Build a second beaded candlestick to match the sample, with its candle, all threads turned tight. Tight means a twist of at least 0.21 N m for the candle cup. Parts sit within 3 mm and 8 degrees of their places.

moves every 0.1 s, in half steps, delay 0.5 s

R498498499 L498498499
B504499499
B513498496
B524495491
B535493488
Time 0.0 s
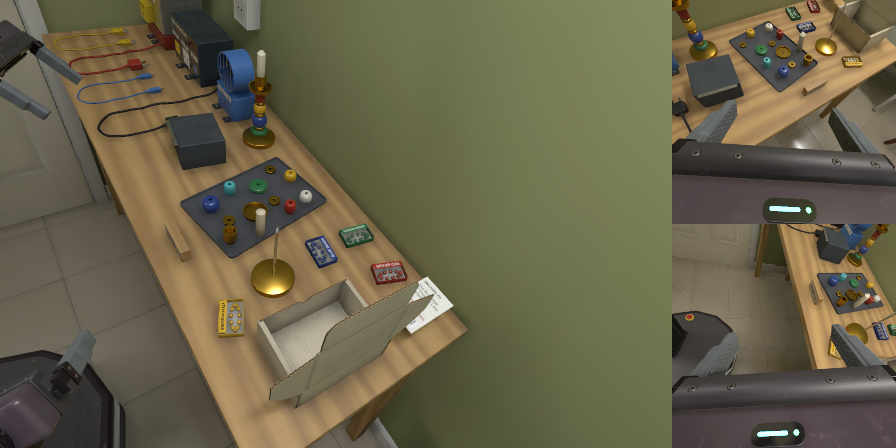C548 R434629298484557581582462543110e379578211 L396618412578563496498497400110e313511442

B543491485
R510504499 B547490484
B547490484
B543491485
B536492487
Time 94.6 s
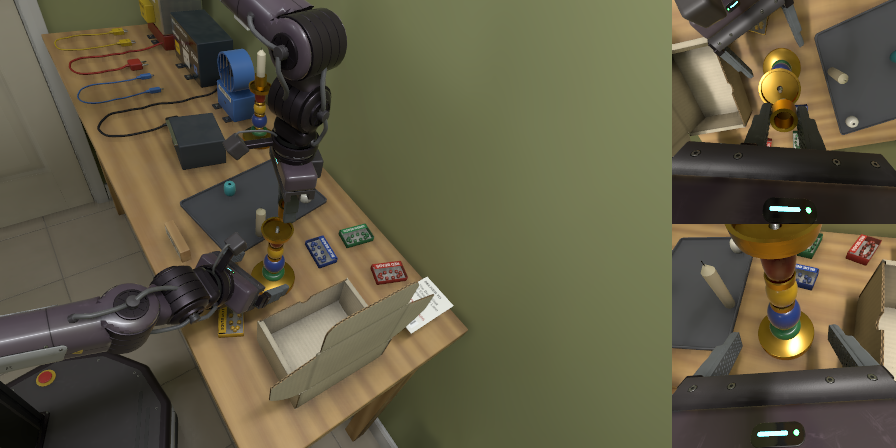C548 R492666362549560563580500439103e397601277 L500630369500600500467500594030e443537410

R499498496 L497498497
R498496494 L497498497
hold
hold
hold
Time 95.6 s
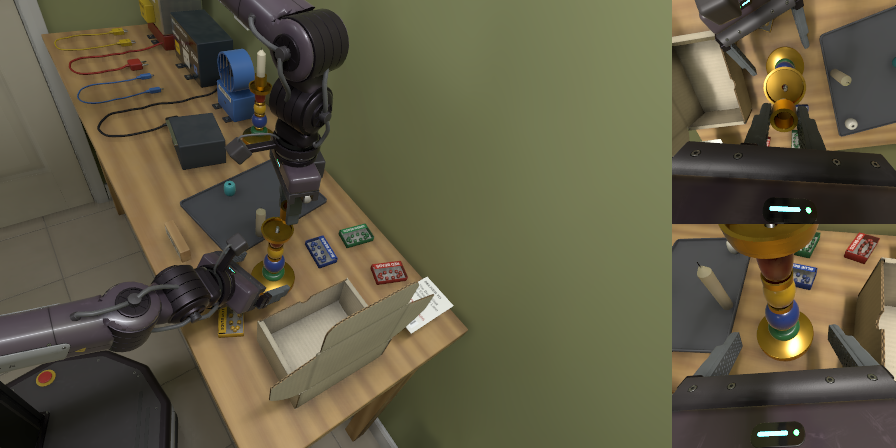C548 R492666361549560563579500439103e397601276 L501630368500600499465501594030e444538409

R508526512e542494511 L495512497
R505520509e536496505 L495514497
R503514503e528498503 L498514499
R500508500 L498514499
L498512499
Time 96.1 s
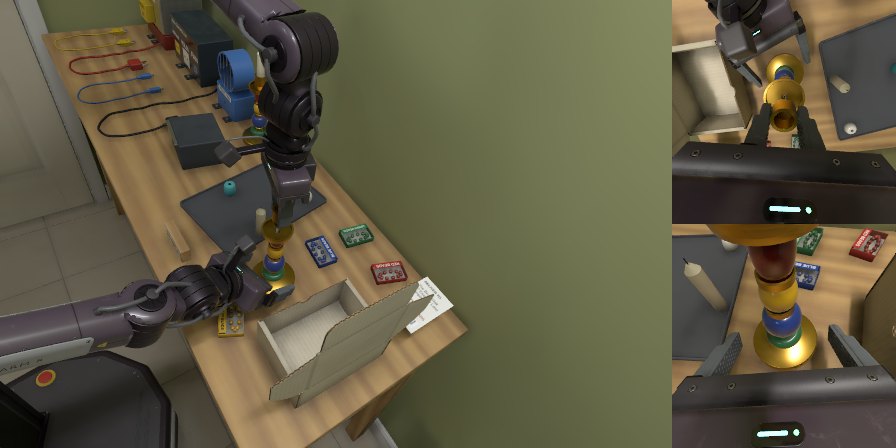C548 R496672365549560563579500439103e405601278 L497631367500600500465501594030e443538411

R498498499
hold
hold
R499498498500500500480
hold
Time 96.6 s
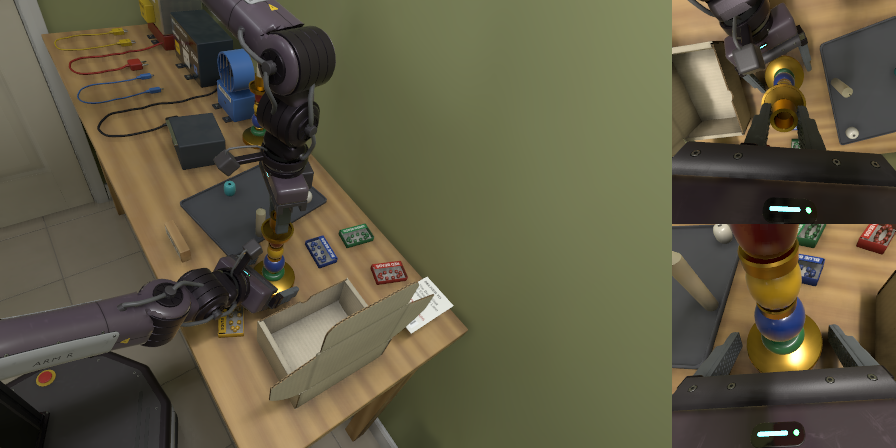C548 R497677368549560563579500439103e412600279 L497635367500600500465500593030e443540410

hold
hold
hold
hold
L499504498500508500500
L499504498500544500500
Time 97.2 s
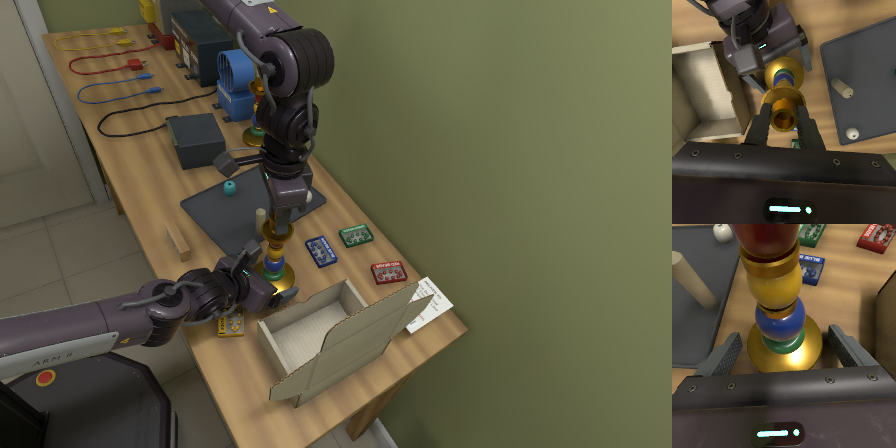C548 R497677368549560563579500439098e412600279 L497635367500600500465500594030e443541410

L499504498500584500500
L499504498500602500500e510476489
L499504498500606500500
L499504498500606500500
L499504498500606500500
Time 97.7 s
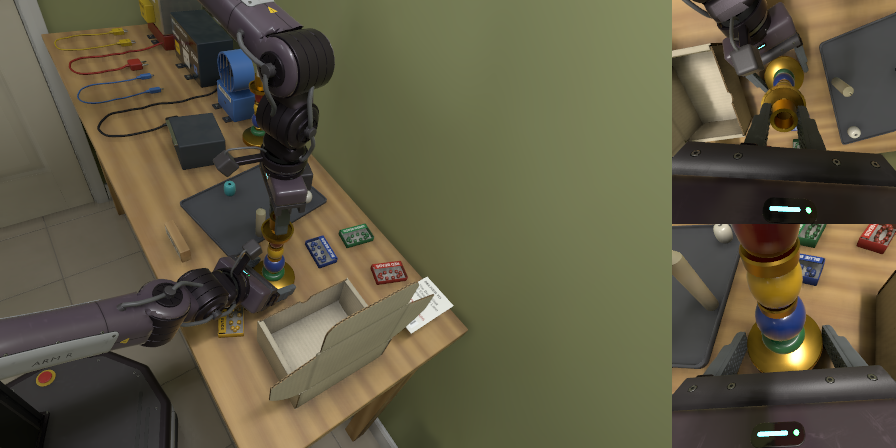C548 R497677368549560563579500439088e412600279 L497635367500600500471500596030e443541409

L499504498500606500500e510476485
L499504498500606500500
L499504498499606498500e510470485
L499504498499606498500
L499504498500608500500
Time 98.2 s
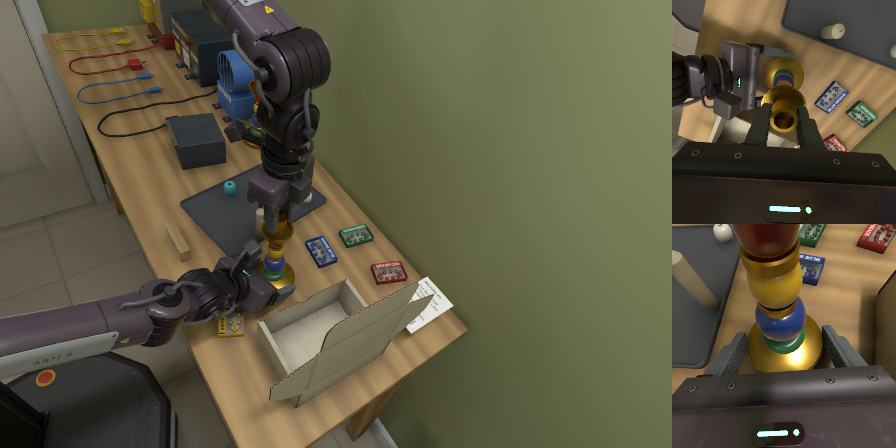C548 R497677368549560563579500439088e412600279 L497635367500600500561500579030e444535408

L499504498500608500500e507488486
L498504499499606498500e501500496
L498504499499606498500
L498504499500606500500e503502495
L498504499500608500500e502508499
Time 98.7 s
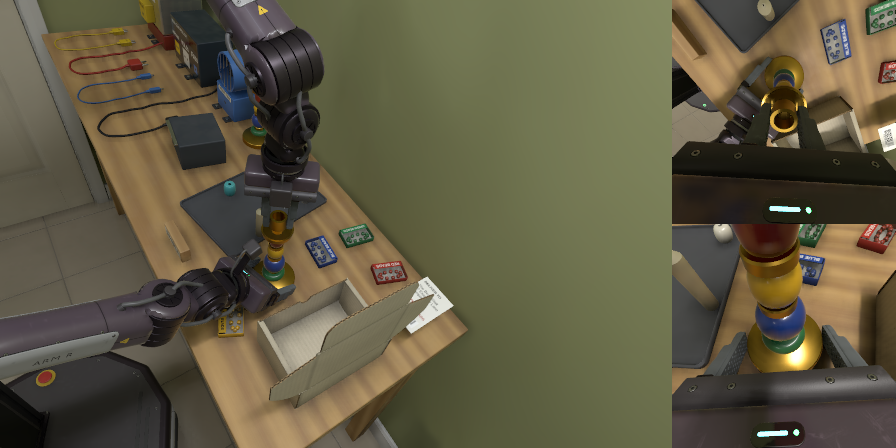C548 R497677368549560563579500439088e412600279 L497635367500600500600500492030e446526405

L498504499500606500500e502508499
L498504499500606500500e503504495
L498504499500606500500e502508499
L498504499500606500500e502508499
L498504499500606500500e502508499
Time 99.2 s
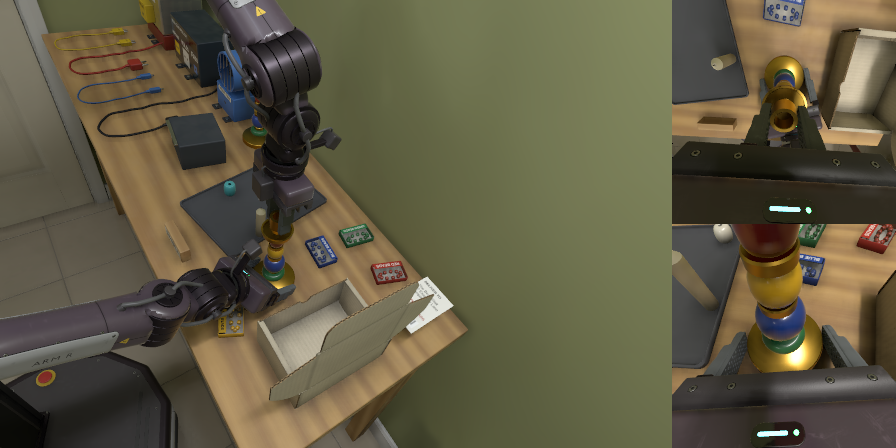C548 R497677368549560563579500439088e412600279 L497636367500600500547500412030e447524403

L498504499500608500500e503502495
L498504499500608500500e503500495
L498504499500606500500e503500495
L498504499500606500500e501506498
L498504499500606500500e501508498
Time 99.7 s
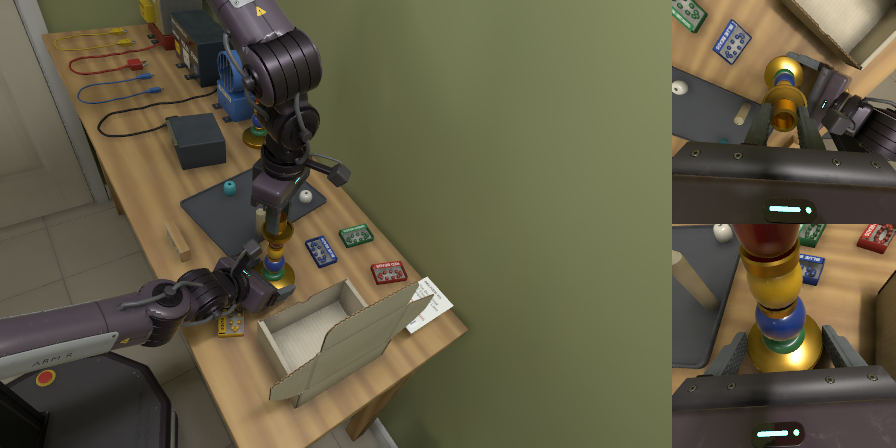C548 R497677368549560563579500439088e412600279 L497636367500600500451500413030e447524404

L498504499500606500500
L498504499500598500500
L498504501500562500500
L498504501500524500500
hold
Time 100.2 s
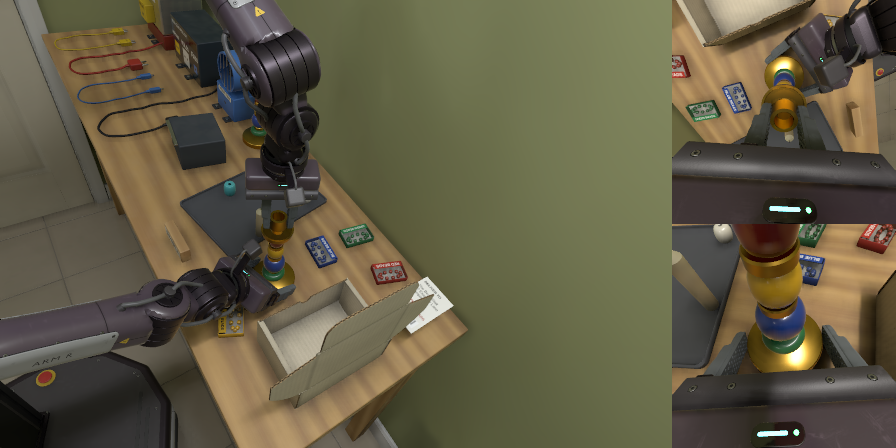C548 R497677368549560563579500439088e411600279 L497636367500600500400500494030e447524403

hold
L498506499500500500511
hold
hold
hold
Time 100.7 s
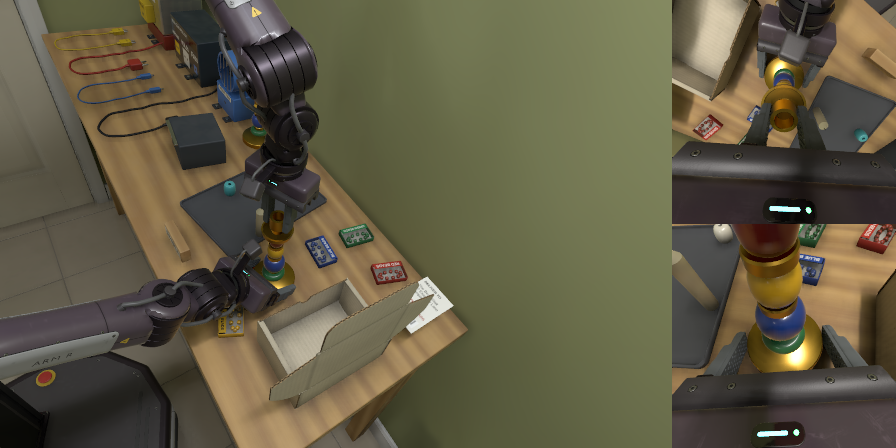C548 R497677368549560563579500439088e412600279 L497636367500600500413500550030e447521401

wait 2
L498496499500492500500
L498496499500454500500
L498498499500414500500
L498498499500396500500
L498498501500392500500
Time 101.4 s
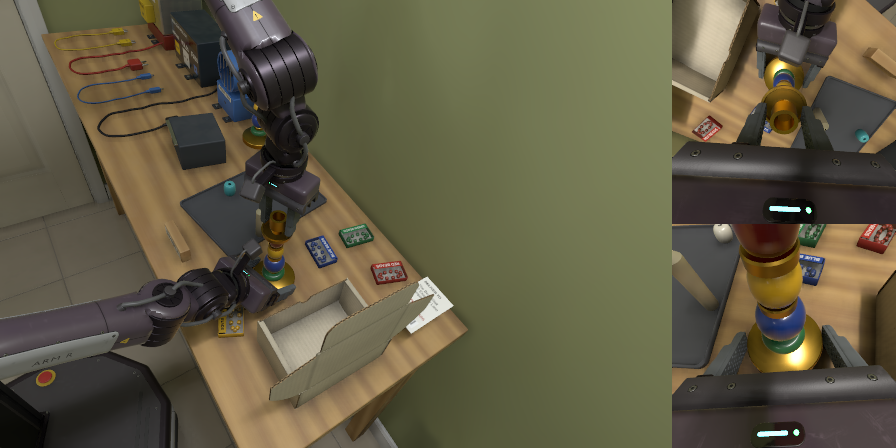C548 R497677368549560563579500439088e411600279 L497637367500600500413500550041e448521401

L498498499500392500500
L498498499500392500500
L498498499500392500500
L498500499502392499500
L499500496502392499500
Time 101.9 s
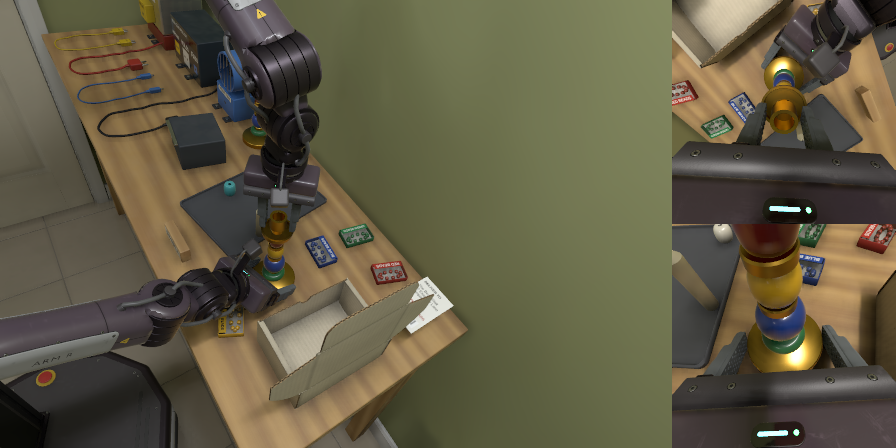C548 R497677368549560563579500439088e411600279 L497636367500600500400500498041e447525404

L499498496500394500500
L498498499500394500500
L498498499500392500500
L498498499500392500500
L498498499500392500500
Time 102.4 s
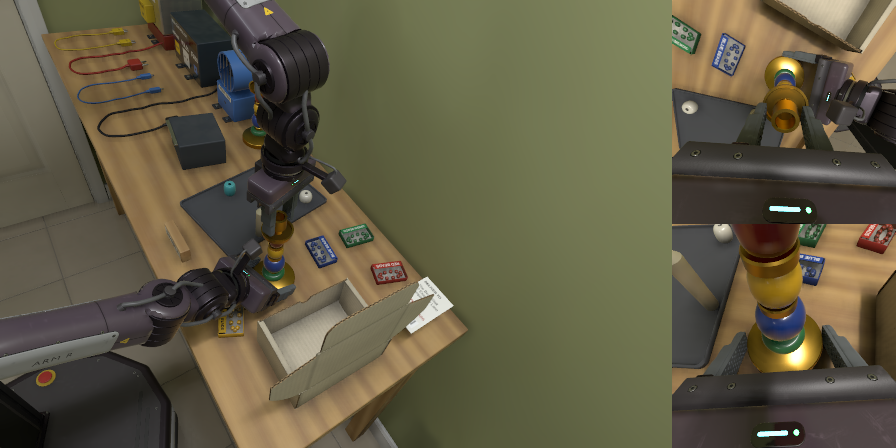C548 R497677368549560563579500439088e411600279 L497636367500600500451500413041e445534408

L498498499500392500500e499516496
L498498499500392500500e503504495
L499498498502392499500e502504493
L497498497502392499500e504500493
L497498497500392500500e503500495
